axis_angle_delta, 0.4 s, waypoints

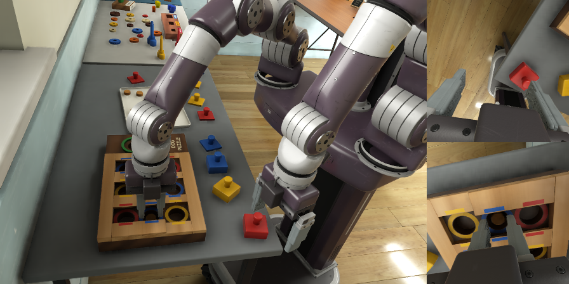R 527 7 57, 0 0 -100, 95 -32 0, 28. L 347 188 121, 0 0 -100, 0 -100 0, 94. Base. Camera 701 445 603, -46 -65 -60, -86 50 12

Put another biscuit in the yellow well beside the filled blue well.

right position: -1.3 -5.1 2.3; rotation: 0.00 0.00 -1.00 6.8
left position: 0.0 0.0 0.0; rotation: 0.51 -0.86 0.01 0.1
base: 0.0 0.0 0.0
